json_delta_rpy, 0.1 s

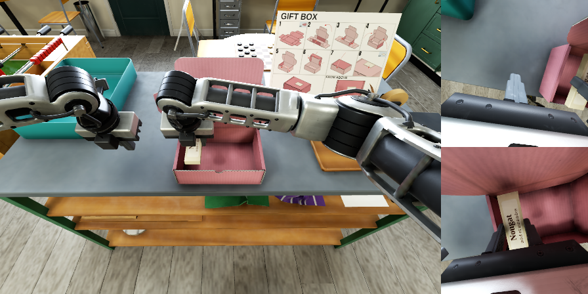R 453 70 944, 31 -1 -95, 0 -100 1, 39. L 431 233 955, 26 0 -97, 0 -100 0, 0. Base. Head 0 52. Camera 116 0 1346, 62 0 -78, 0 -100 0

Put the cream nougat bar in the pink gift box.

{"right": {"position": {"x": 0.0, "y": 0.1, "z": -16.0}, "grip": 0.27}}
